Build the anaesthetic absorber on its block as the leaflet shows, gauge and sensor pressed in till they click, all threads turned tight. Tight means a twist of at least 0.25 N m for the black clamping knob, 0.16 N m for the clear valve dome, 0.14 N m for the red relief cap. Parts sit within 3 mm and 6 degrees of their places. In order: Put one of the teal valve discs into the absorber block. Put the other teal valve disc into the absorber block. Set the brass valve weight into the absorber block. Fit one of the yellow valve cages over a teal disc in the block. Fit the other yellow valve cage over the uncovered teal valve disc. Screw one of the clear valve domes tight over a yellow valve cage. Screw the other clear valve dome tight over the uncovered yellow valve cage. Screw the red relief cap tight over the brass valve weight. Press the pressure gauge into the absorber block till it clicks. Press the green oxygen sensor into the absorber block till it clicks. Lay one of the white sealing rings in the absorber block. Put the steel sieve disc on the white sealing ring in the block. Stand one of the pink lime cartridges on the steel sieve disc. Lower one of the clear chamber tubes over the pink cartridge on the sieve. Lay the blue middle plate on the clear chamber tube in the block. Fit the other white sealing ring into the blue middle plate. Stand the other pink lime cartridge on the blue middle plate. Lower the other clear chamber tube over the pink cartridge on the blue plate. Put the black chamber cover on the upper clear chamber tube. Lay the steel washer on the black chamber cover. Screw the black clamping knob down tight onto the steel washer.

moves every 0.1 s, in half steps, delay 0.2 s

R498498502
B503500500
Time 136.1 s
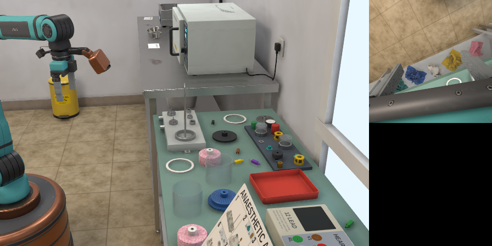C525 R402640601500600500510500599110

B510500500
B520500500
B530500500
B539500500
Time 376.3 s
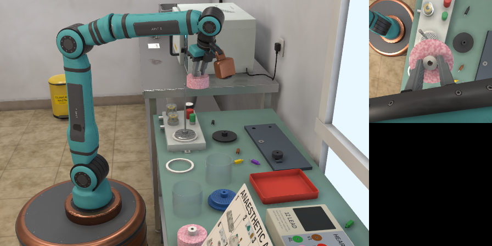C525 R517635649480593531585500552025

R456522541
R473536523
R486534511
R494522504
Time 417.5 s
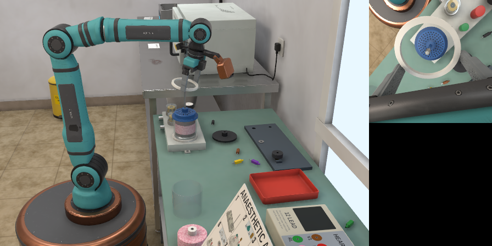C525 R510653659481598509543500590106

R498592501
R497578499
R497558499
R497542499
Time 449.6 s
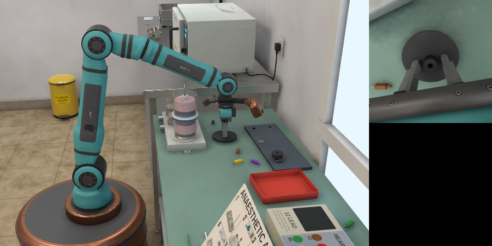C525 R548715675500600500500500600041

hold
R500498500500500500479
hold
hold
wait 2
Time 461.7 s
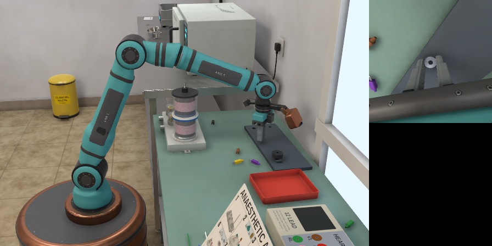C525 R586711659500600500552500586021

R412398501
R403404502
R401406501
R397408503
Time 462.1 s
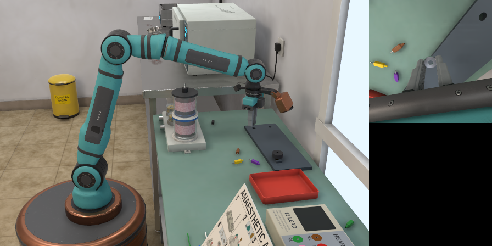C525 R575696659500600500552500586021

R397408503
R397408503
R396410502
R394412503
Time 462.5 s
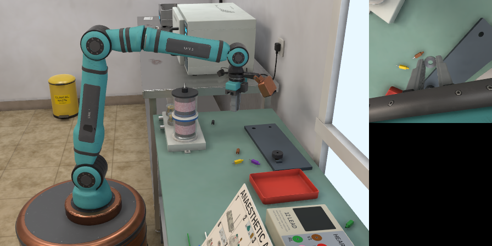C525 R555678660501600500552500586021

R394412503
R394412503
R392414502
R392416502
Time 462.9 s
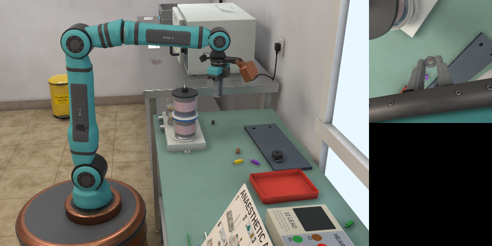C525 R537662660501600500552500586021

R394420503
R402432503
R412448504
R428478501
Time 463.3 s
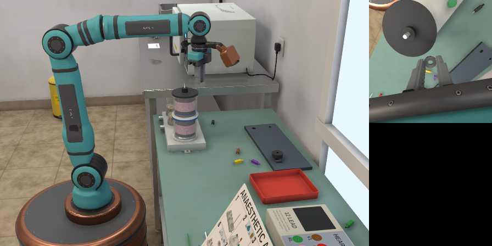C525 R520649661501600500552500586021

R445504502
R468524501
R482530501
R493522500
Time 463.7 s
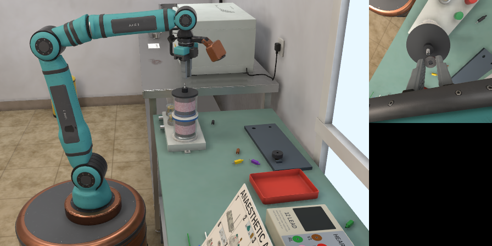C525 R506645661500600500552500586021

hold
hold
hold
R498500501
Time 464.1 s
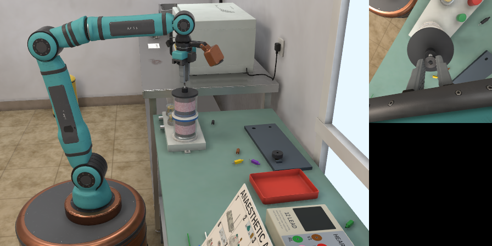C525 R505648661500600500552500586021

R498502501
R498506501
R497510499
R497512499
R497512499
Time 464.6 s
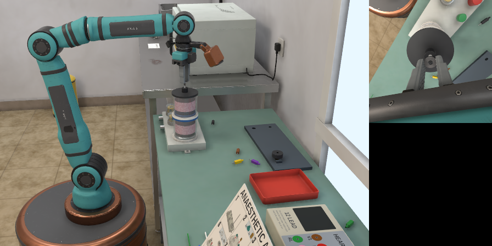C525 R505649661500600500552500586021

R500510500
R500510500
R498510501
R497510499
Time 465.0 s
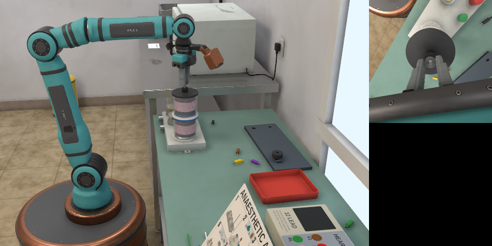C525 R505652661500600500552500586021

R497510499
R497512499
R498512501
hold
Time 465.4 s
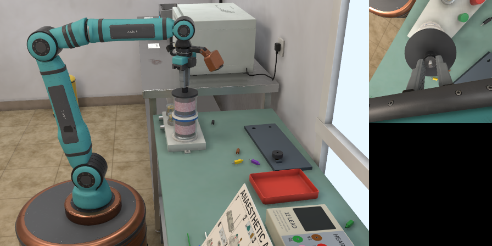C525 R505654661500600500552500586021

hold
R498498501
hold
hold
R497498499
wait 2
R498498501500500500537
hold
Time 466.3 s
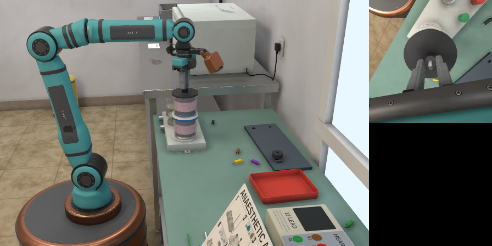C525 R505655661500600500552500586021

hold
hold
hold
hold
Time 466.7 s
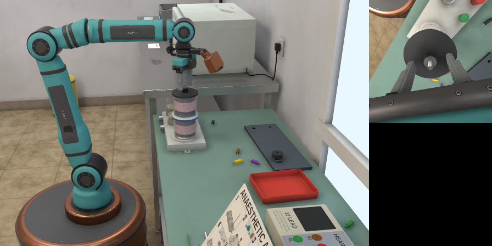C525 R505655661500600500552500586058

R499494498
R501476497
R506460494
R522456487
R544468476500496500500
R572496461500484500500
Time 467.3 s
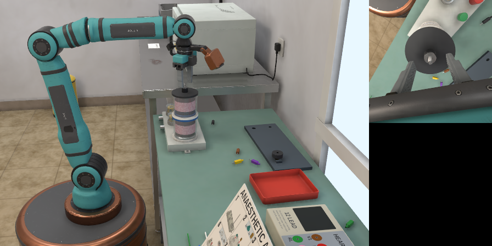C525 R506651661500600500551500586058

R594522451500470500500
R611542445500448500500
R619554444500430500500
R623560445500418500500
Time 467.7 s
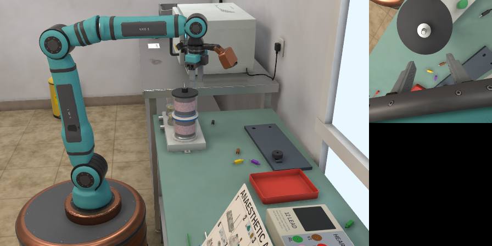C525 R520651654500600500541500591058

R623562447499414498500
R623564450500412498500
R620564451500412498500
R620566453500412500500
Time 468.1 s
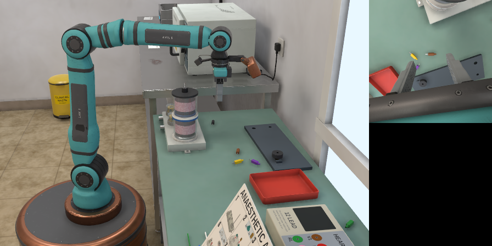C525 R542662644500600500492500600058

R618568451500412500500
R618570452500412500500
R618572451501412498500
R618572452500414497500
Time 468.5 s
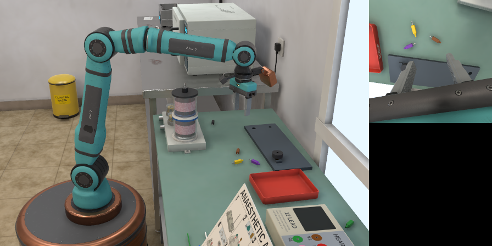C525 R564674635499600500441499581058

R614574453500422497500
R601574457499440498500
R585574464500458500500
R561570475500478500500
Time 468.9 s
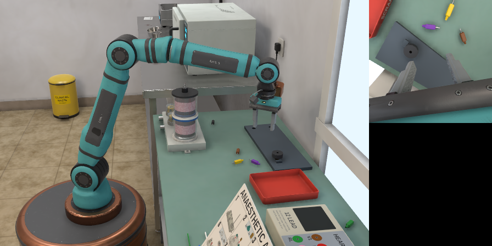C525 R585687627500600500409500542058

R541564484500490500500
R520552492
R510538497
R502520499
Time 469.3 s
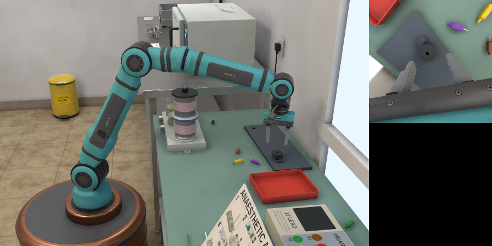C525 R595699622499600500404499529058

hold
hold
hold
R498518501
